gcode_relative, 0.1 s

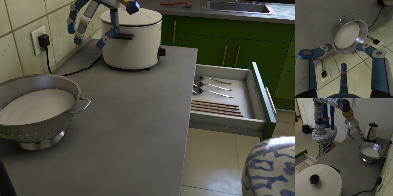R 474 450 1044, -4 49 -87, -9 87 49, 70, tips 0 -43 147, 37 21 147, -37 21 147. Camera -154 509 1259, 80 -28 -53, -32 -95 2

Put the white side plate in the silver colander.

G91 G1 X0.2 Y-0.3 Z1.3 A0.0 B0.0 C0.0 S70.4
